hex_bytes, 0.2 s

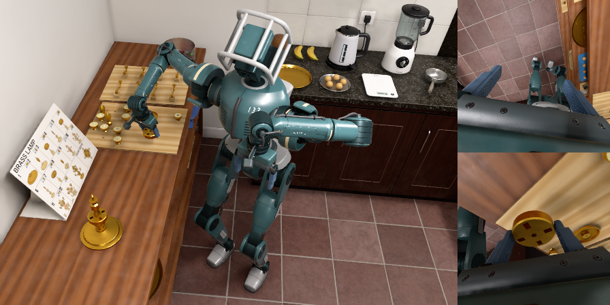R -306 1294 1506, 17 95 25, -83 0 55, 72. L 121 964 923, 0 100 0, -82 0 57, 110. Base. Camera 1407, 3 68 73, 100 -4 0

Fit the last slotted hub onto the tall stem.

A107C15E76D17E44476FF800800800800800800000800800800
